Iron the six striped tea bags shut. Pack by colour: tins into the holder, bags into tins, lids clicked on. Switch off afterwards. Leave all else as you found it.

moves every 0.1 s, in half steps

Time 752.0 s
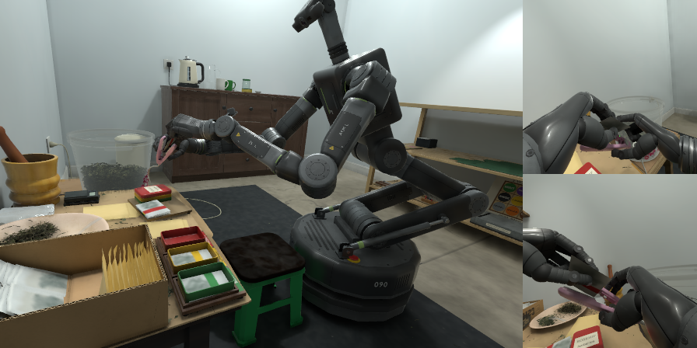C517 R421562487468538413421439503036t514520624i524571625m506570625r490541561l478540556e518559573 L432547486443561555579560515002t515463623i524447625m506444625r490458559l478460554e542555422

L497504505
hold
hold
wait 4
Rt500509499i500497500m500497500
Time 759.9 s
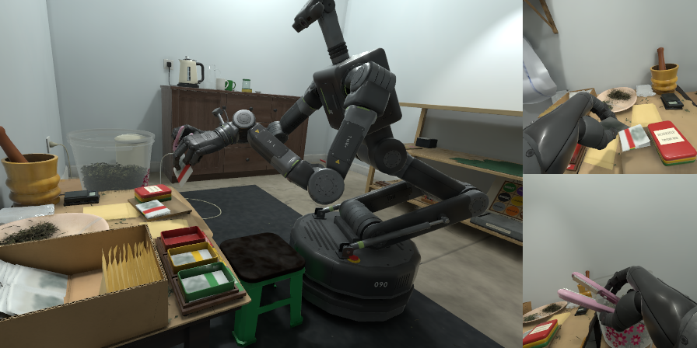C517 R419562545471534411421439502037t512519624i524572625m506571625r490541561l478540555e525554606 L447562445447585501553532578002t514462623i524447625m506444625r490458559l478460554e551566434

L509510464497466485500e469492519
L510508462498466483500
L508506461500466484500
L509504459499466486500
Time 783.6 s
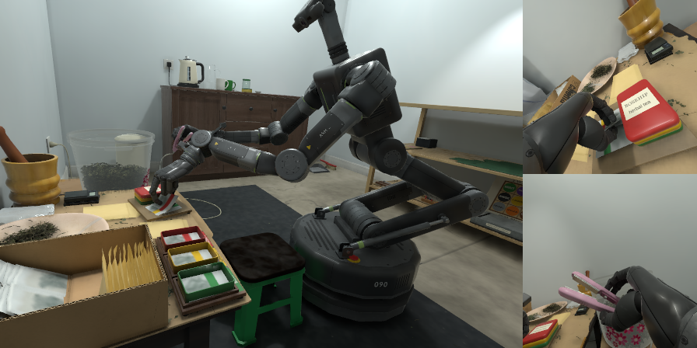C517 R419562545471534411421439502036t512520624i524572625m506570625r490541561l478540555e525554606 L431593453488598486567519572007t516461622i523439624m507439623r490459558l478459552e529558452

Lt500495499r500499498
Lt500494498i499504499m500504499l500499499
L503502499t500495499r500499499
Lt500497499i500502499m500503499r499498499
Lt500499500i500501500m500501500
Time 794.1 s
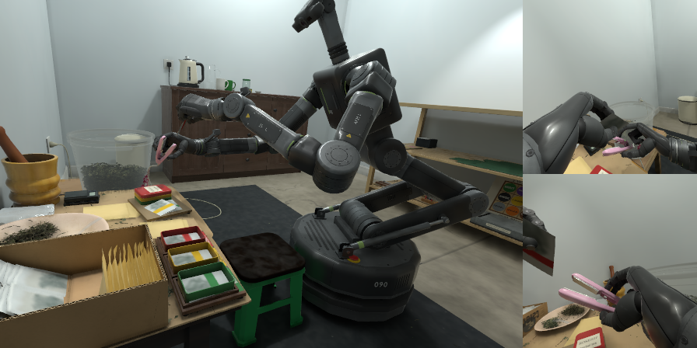C517 R420562487471534411421439502036t512520624i524572625m506570625r490541561l478540555e518559571 L444531476452563561581559503002t515460623i524443625m507444625r490458559l479459554e547544405

hold
hold
hold
hold
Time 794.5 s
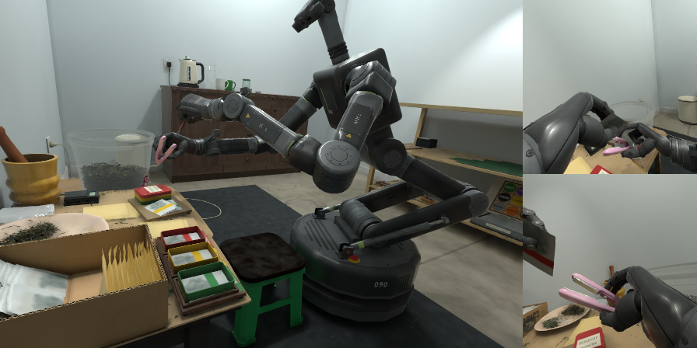C517 R421562487471534411421439502036t512520624i524572625m506570625r490541561l478540555e518559571 L444531475452563561581559503002t515460623i524443625m507444625r490458559l479459554e547544405

hold
hold
hold
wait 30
L492514502505504507500
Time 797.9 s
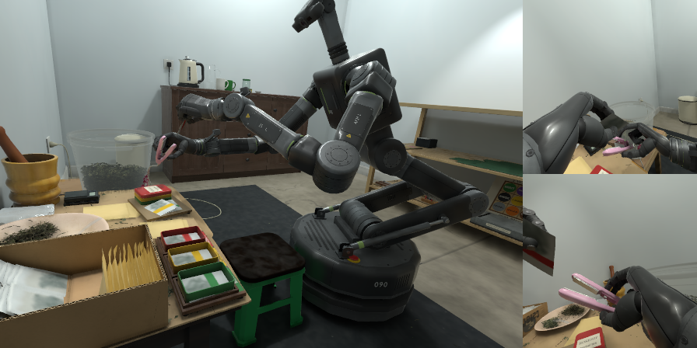C517 R421562487471534411421439502036t512520624i524572625m506570625r490541561l478540555e518559571 L444531475452563561581559503002t515460623i524443625m507444625r490458559l479459554e547544405

L480530503507506516500
L477536504507506516500
L482530508505504512500
L483524514503502506500
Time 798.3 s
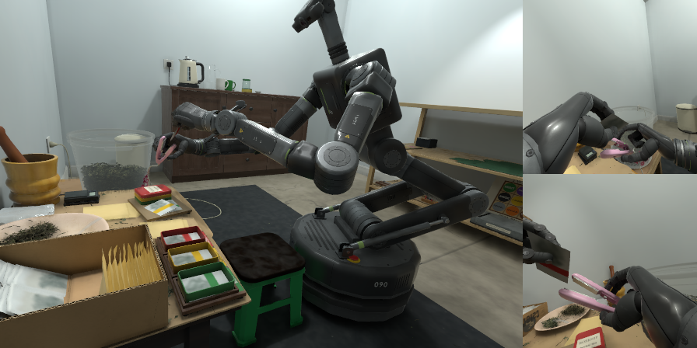C517 R421562487471534411421439502036t512520624i524572625m506570625r490541561l478540555e518559571 L440537476449555566575566503002t515460623i524443625m507444625r490458559l479459554e547545405

L485522519
L487520520
L487520523
L487520520
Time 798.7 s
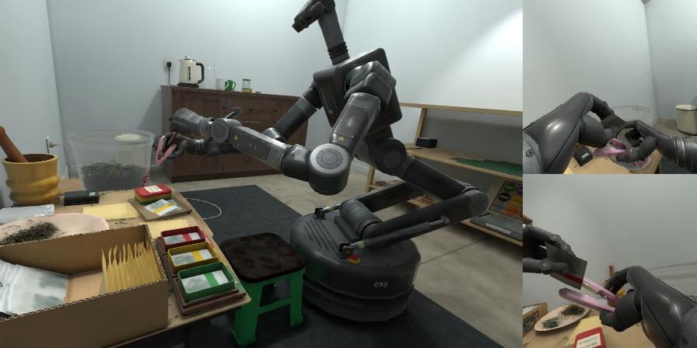C517 R421562487471534411421439502036t512520624i524572625m506570625r490541561l478540555e518559571 L436542481449554567574567503002t515460623i524443625m507444625r490458559l479459554e544548410

L487520520
L487520520
L488518521
L491516516
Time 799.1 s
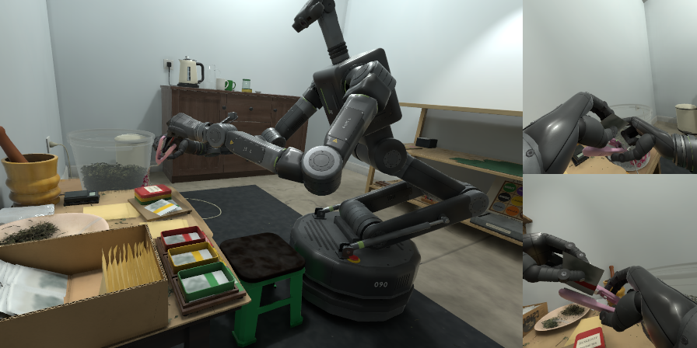C517 R420562487471534411421439502036t512520624i524572625m506570625r490541561l478540555e518559571 L433546485449554567575567503002t515460623i524443625m507444625r490458559l479459554e542550414

L494510511
L497506505
L501502503
hold
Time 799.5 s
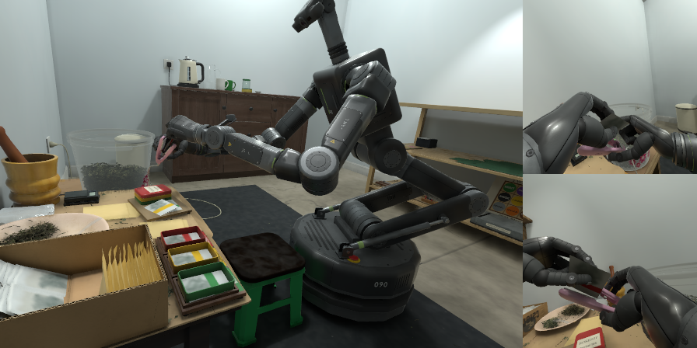C517 R421562487471534411421439502036t512520624i524572625m506570625r490541561l478540555e518559571 L432547486449554567574567503002t515460623i524443625m507444625r490458559l479459554e541550416

hold
hold
L502500501
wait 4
L502500501
Rt501507499i500497500
Rt502518496i499492498m500492497
Rt503530491i498486497m499487495r500501499l501500499
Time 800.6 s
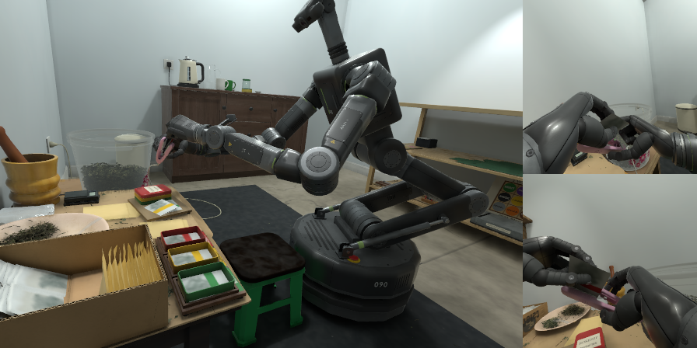C517 R421562487471534411421439502027t513526623i524569624m506568624r490541561l478540555e518559571 L432547486449554567574567503002t515460623i524443625m507444625r490458559l479459554e541550416

Rt503532489i498484496m499485494r500501497l500501498
Rt503528490i499485496m499484495
Ri499485496r500501497l500501498
Rt504529489l500501498
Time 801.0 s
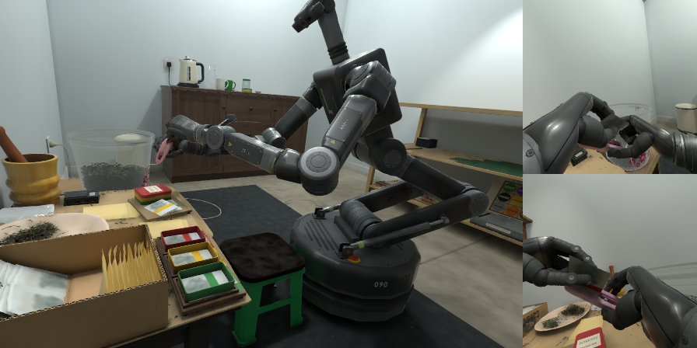C517 R421562487471534411421439502023t512527623i524565624m505565624r490542558l478541552e518559571 L432547486449554567575567503002t515460623i524443625m507444625r490458559l479459554e541550416

Rr500501498
Rt504531488
hold
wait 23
Rt502523492i499490497m500489495
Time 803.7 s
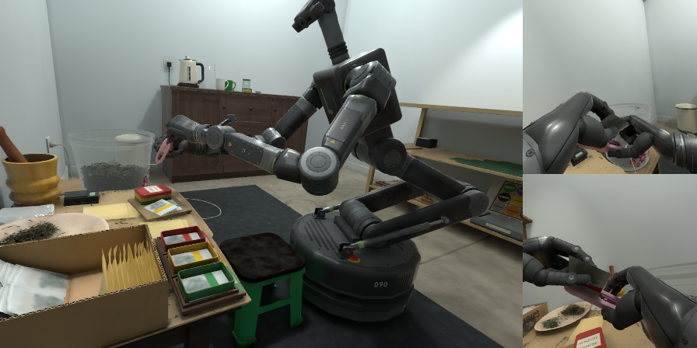C517 R421562487471534411421439502023t512527623i524566624m505565624r490543556l478542551e518559571 L432547486449554567574567503002t515460623i524443625m507444625r490458559l479459554e541550416

Rt501508498i500497499m500496499
Rt500499500i500501500m500501500
Rt500499500i500502500m500501500
Rt500499500i500502500m500502500
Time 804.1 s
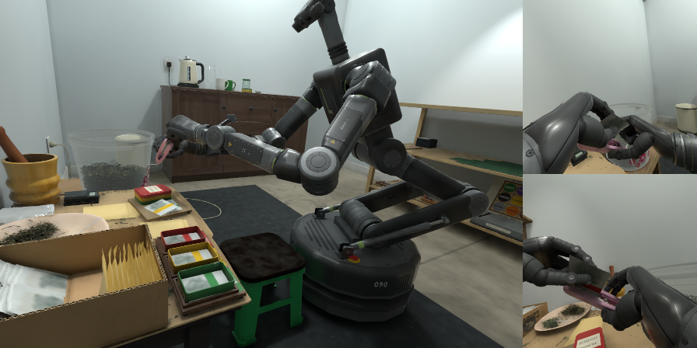C517 R421562487471534411421439502030t511523624i524568625m505567625r490543556l478542551e518559571 L432547486449554567574567503002t515460623i524443625m507444625r490458559l479459554e541550416

Rt501501500i500502500m500502500
Rt501502499
hold
Rt501505498
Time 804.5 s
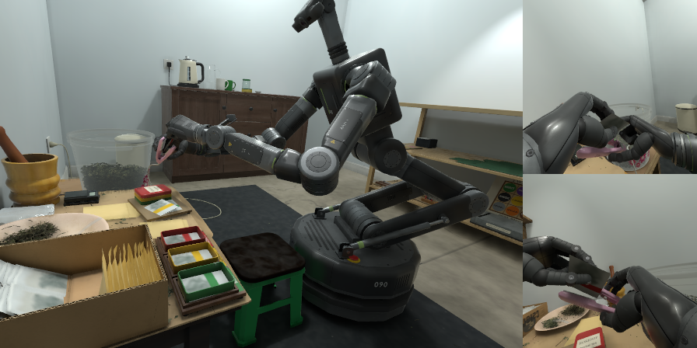C517 R421562487471534411421439502037t511519624i524571625m505570625r490543556l478542551e518559571 L432547486449554567574567503002t515460623i524443625m507444625r490458559l479459554e541550416

Rt504506500i499499500m501499500r500497509l501497508
Rt504507500r500498507l501497506
Rr500499504l501499504
Rt501506500i500497500l500501499
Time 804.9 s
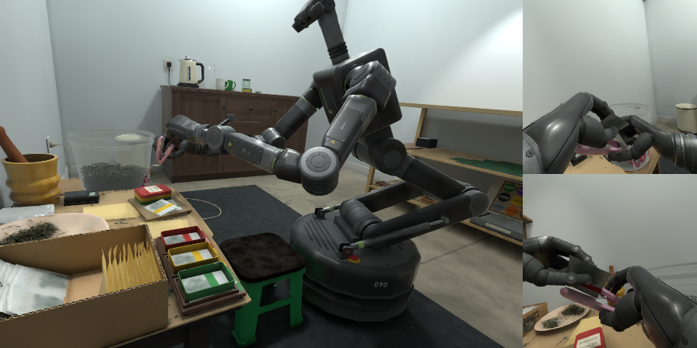C517 R421562487471534411421439502036t514521624i523572625m506570625r490541563l479539557e518559571 L432547486449554567574567503002t515460623i524443625m507444625r490458559l479459554e541550416

Rr500500498
hold
hold
Rt499505499l501500499
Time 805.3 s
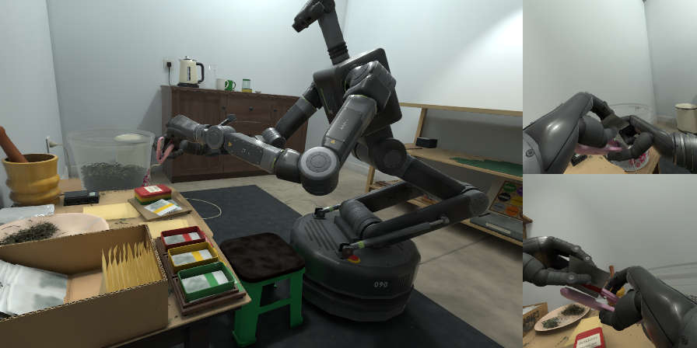C517 R421562487471534411421439502036t514521625i524572626m506570625r490541561l478540556e518559571 L432547486449554567574567503002t515460623i524443625m507444625r490458559l479459554e541550416

Rt500504499i500498499 L505496498
L516482484
L526468469
L530464462
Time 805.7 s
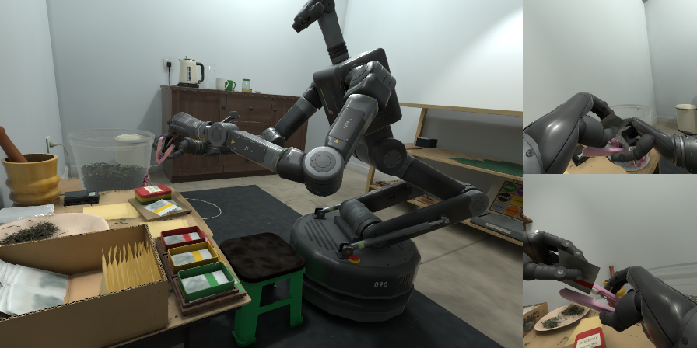C517 R421562487471534411421439502036t513520624i524572625m506570625r490541561l479540555e518559571 L435543483449554567574567504002t515460623i524443625m507444625r490458559l479459554e544549412

L526470464500498500500
L524484465499490497500
R502502513 L521504466499480493500
R501502553 L518522464500472488500
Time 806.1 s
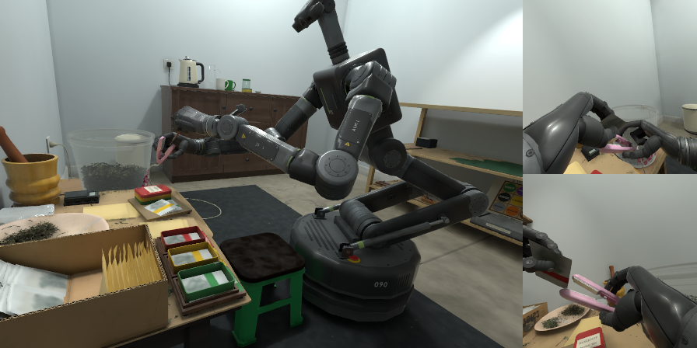C517 R421562488471534411421439502036t513520624i524572625m506570625r490541561l479540555e518559572 L440540475445555563576565509002t515460623i524443625m507444625r490458559l479459554e551552411

R499500593498498499500e511502563 L511532463499466486500
R498500611496498500500e513500571 L511536463499464486500
R499498609496496500500e512496569 L511538463500462484500
R497500608e513494564 L511540463500462484500
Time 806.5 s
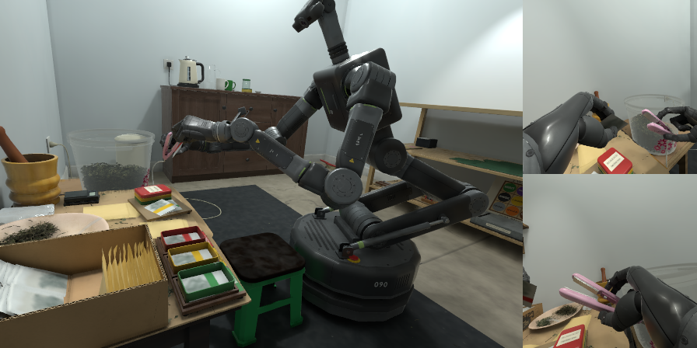C517 R420562509472533410421439503036t513520624i524572625m506570625r490541561l479540555e521559586 L442547466438562548578556529002t515460623i524443625m507444625r490458559l479459554e558564424

R499500609497498501500e513490560 L511538463499462486500
R499500609496498503500e510488556 L511538463499464486500
R500500607497496501500e509486550 L509536464499464486500
R498502606496496500500e507486545 L509534464500464484500e503518557
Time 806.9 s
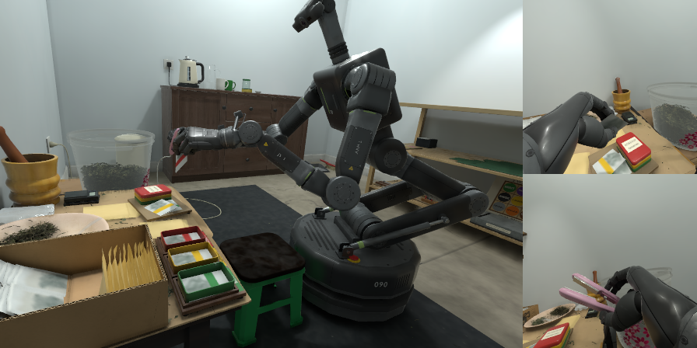C517 R419562532474531409421439502036t513520624i524572625m506570625r490541561l479540555e523557599 L445555457434569530573548549002t515460623i524443625m507444625r490458559l479459554e562571438

R499500593e505484537 L510530462500464484500e498508533
R500498555 L511526460499464486500e490500506
R500498516 L511520460499464486500e483494498
L508516461500464484500e476492498
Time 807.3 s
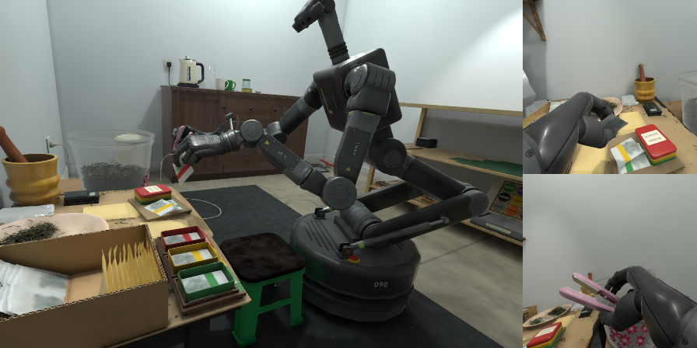C517 R419562545474530408421439502036t513520624i524572625m506571625r490541561l479540555e524555604 L447561448437576513562540567002t515460623i524443625m507444625r490458559l479459554e561572441

L509512464500464484500e469490499
L509510464499464486500e467492507
L507508463499464486500e463488500
L507504463500464484500e458484497
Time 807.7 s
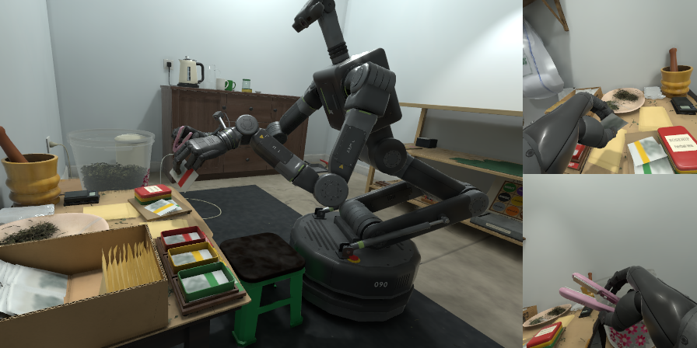C517 R419562545474530408421439502036t513520624i524572625m506571625r490541561l479540555e524555604 L449563439444583497546534582002t515460623i524443625m507444625r490458559l479459554e555570441

L509504459500464484500e457484499
L509502459500464484500e456480492
L507500458500464484500e454478493
L508498456499464486500e455478503
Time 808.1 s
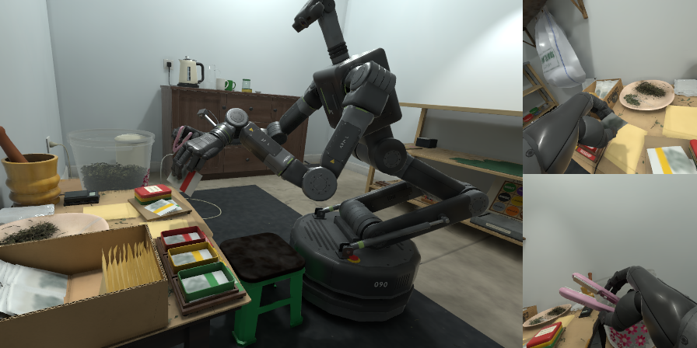C517 R419562545474530408421439502036t513520624i524572625m506571625r490541561l479540555e524555604 L451564430456589484527530592002t515460623i524443625m507444625r490458559l479459554e546566440

L507500458499464486500
L507500458500466484500
L507500458500466484500
L507502458500464484500
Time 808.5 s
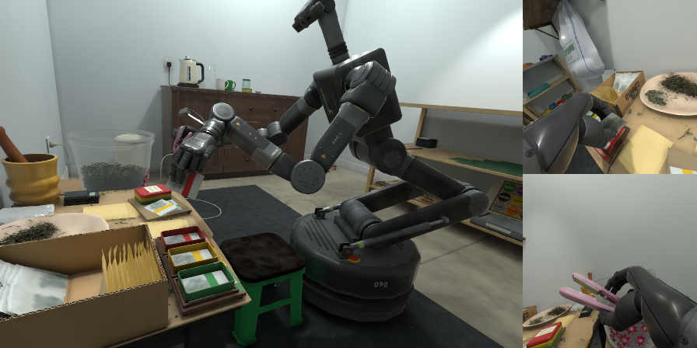C517 R419562545474530408421439502036t513520624i524572625m506571625r490541561l479540555e524555604 L453564421472593475506528596002t515460623i524443625m507444625r490458559l479459554e538562442

L507504458499464486500
L507508458499464486500
L508512456501464487500
L508518452501464485500
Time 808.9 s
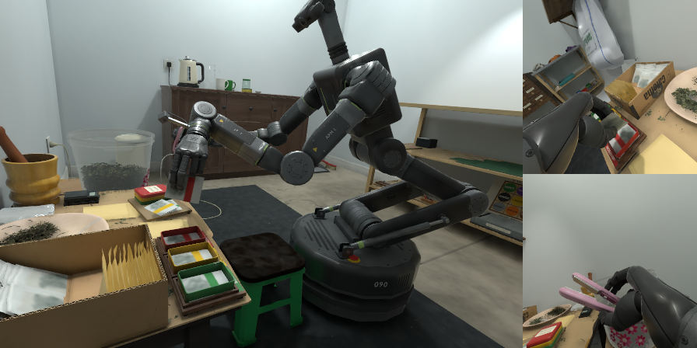C517 R419562545474530408421439502036t513520624i524572625m506571625r490541561l479540555e524555604 L455565411490595470482528594002t515460623i524443625m507444625r490458559l479459554e529556443

L508526448500466484500
L509532446499466486500
L508536448499466486500
L507540454501468487500
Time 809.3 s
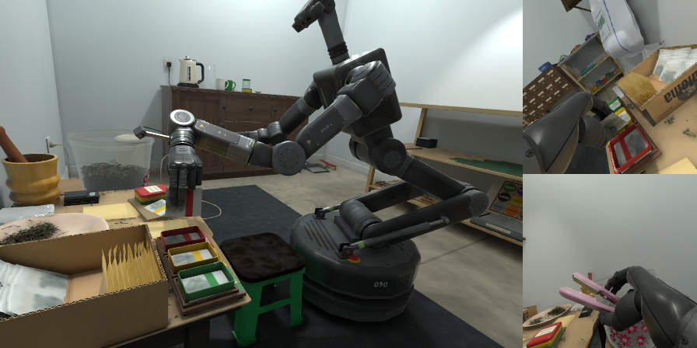C517 R419562545474530408421439502036t513520624i524572625m506571625r490541561l479540555e524555604 L458572400509595469462532587002t515460623i524443625m507444625r490458559l479459554e522549443

L507546463500474491500
L505556478498486495500
L504558493499496497500
L503550499
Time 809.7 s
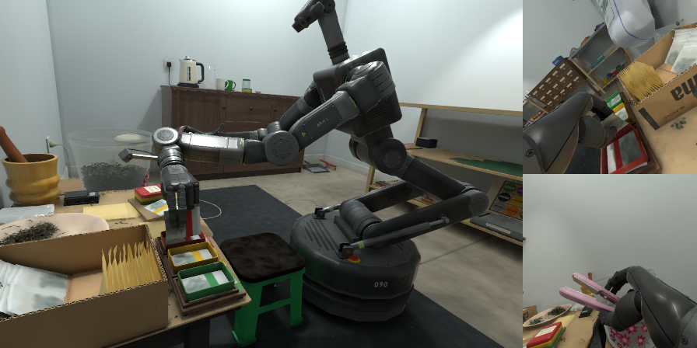C517 R419562545474530408421439502036t513520624i524572625m506571625r490541561l479540555e524555604 L459583395518594471454534582002t515460623i524443625m507444625r490458559l479459554e517543443

L500536500501500503500t501498500
L497518505504500505500t501500500i500501500m500501500r500501502l500501501
L497504510509500505500t500504501i500498501m500498501r499500503l500500503
L496498511509500505500t500505501i500497501m500496501r500500504l500502505
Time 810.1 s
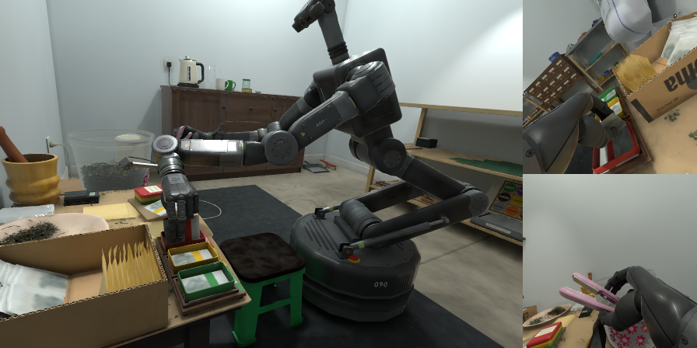C517 R419562545474530408421439502036t513520624i524572625m506571625r490541561l479540555e524555604 L458587396516595474453530583004t515462624i524443625m507444625r490459561l478460555e517543444

L496496511507500504500t500506500i500496500m500495500r500500504
L495496513505500503500t500505500i500497500r500500502l501501503
L494496515505500503500m500498500r500500502
L492496514t500503500i500498500m500498500r500501501
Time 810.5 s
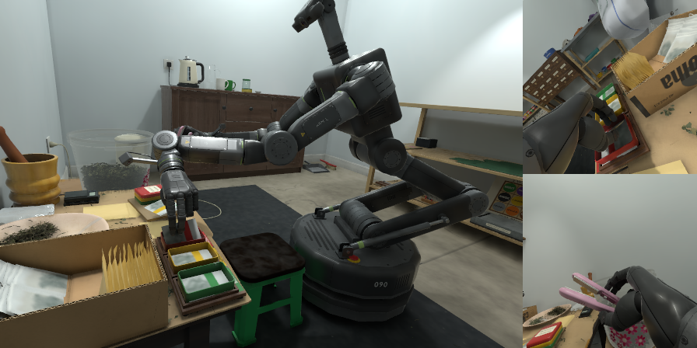C517 R419562545474530408421439502036t513520624i524572625m506571625r490541561l479540555e524555604 L457587399513597478452526584014t515468624i524439625m507439625r490459565l479461559e516543445

L493494512504500502500t500503500i500497500m500497500
L495496513r500501501
L495492513502500501500
L496478507
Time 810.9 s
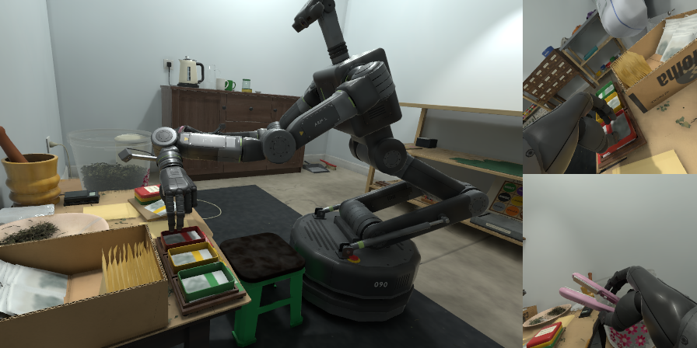C517 R419562545474530408421439502036t513520624i524572625m506571625r490541561l479540555e524555604 L455585402513597480452524584020t515471624i524436625m507436625r490460566l479461559e515542446

L499466502
L503470499
L502484501
L502494501
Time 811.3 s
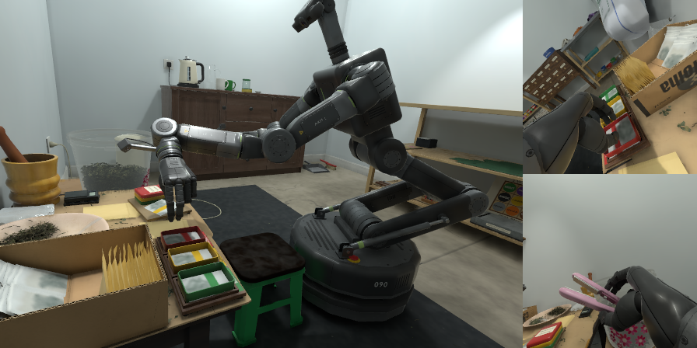C517 R419562545474530408421439502036t513520624i524572625m506571625r490541561l479540555e524555604 L455580402512597480452524584020t515471624i524436625m507436625r490460566l479461559e515541446

hold
hold
hold
hold
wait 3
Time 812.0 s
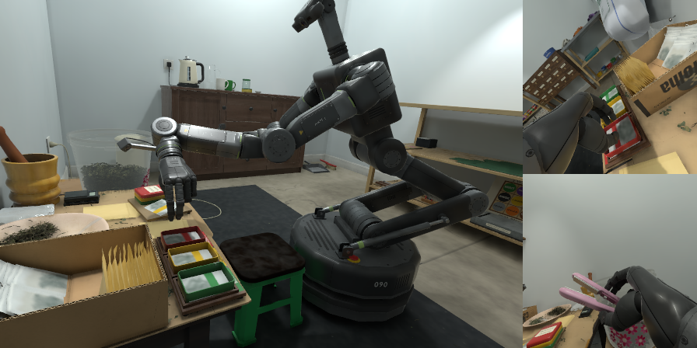C517 R419562545474530408421439502036t513520624i524572625m506571625r490541561l479540555e524555604 L455579402513597480452524584020t515471624i524436625m507436625r490460566l479461559e515541446

hold
hold
hold
hold
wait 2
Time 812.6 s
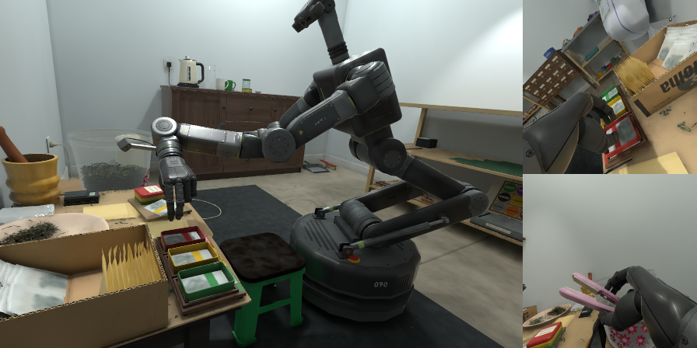C517 R419562545474530408421439502036t513520624i524572625m506571625r490541561l479540555e524555604 L455579402513597480452524584020t515471624i524436625m507436625r490460566l479461559e515541446

hold
hold
hold
hold
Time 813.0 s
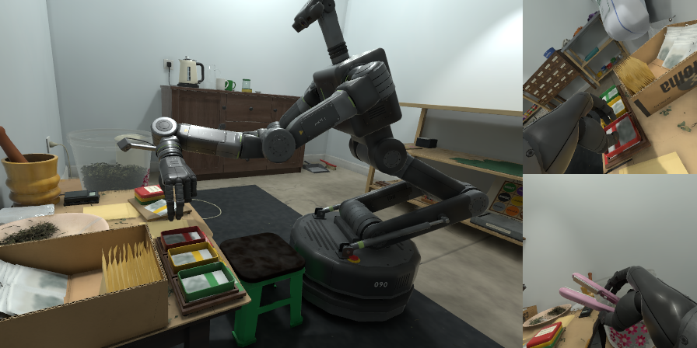C517 R419562545474530408421439502036t513520624i524572625m506571625r490541561l479540555e524555604 L455579402513597480452524584020t515471624i524436625m507436625r490460566l479461559e515541446

hold
L498470508502506501500
L495442518506514501500t500503500i500497500m500497500
L492446527509522500500t500509500i500491500m500491500
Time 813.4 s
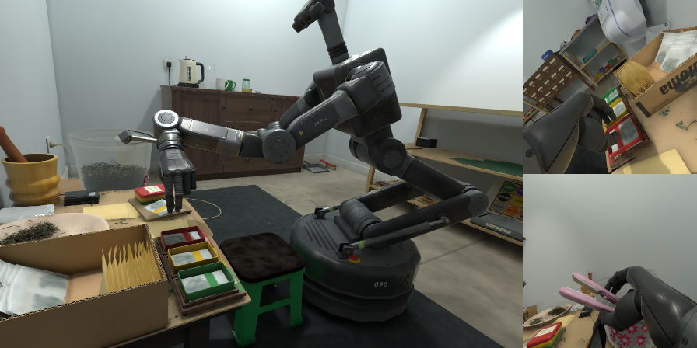C517 R419562545474530408421439502036t513520624i524572625m506571625r490541561l479540555e524555604 L454575403512597481454523586020t515471624i524436625m507436625r490460566l479461559e515542446

L490474535512528500500t500509500i500491500m500491500
L486492542513532498500
L484500546514534499500
L483502548514536499500
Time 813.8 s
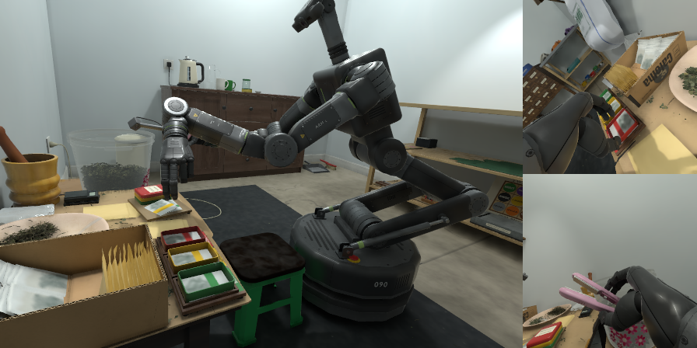C517 R419562545474530408421439502036t513520624i524572625m506571625r490541561l479540555e524555604 L451570413508599488477513596038t514480624i524426625m507427625r490460566l479461559e518545448

L483502548514536499500
L482502549513536501500
L481500551513534501500
L481502551514534499500
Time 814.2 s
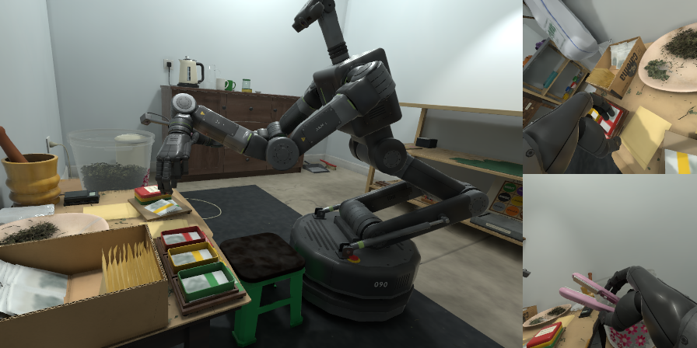C517 R419562545474530408421439502036t513520624i524572625m506571625r490541561l479540555e524555604 L446570424507600496503504600039t514480624i524426625m507426625r490460566l479461559e519548451

L481500551516536500500
L482502549516536500500
L482502549514534499500
L481504551513534501500
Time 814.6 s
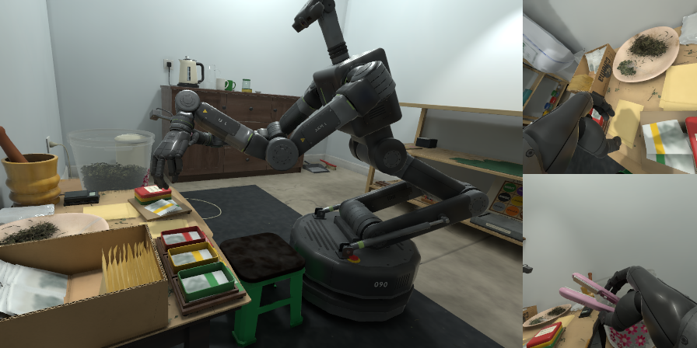C517 R419562545474530408421439502036t513520624i524572625m506571625r490541561l479540555e524555604 L442570435508600505529492595039t514480624i524426625m507426625r490460566l479461559e519549454

L481506551515536501500
L479514555516536500500
L478520556514534499500
L483518548512526500500
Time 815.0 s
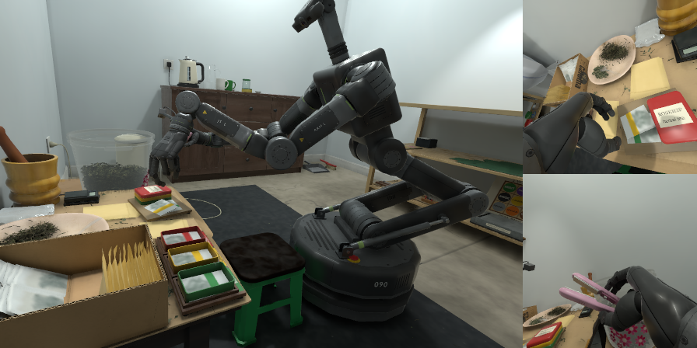C517 R419562545474530408421439502036t513520624i524572625m506571625r490541561l479540555e524555604 L438572445511599513550484585039t514480624i524426625m507426625r490460566l479461559e519549457

L490512531506516501500
L497506514504508502500
L501504503
L501502498
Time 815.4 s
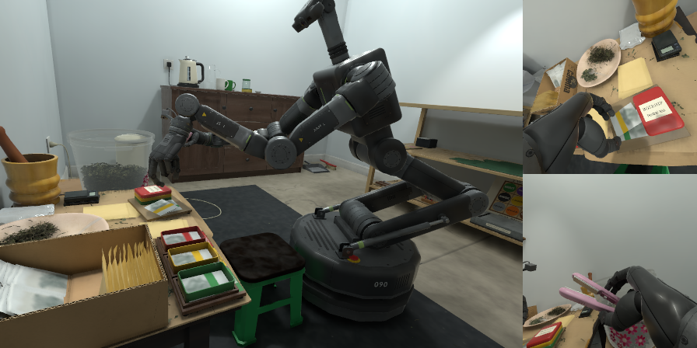C517 R419562545474530408421439502036t513520624i524572625m506571625r490541561l479540555e524555604 L435574451512598516559480578039t514480624i524426625m507426625r490460566l479461559e519549458

hold
hold
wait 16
L494538503500504500500t501501500i500499500m500499500
L488572505497506501500
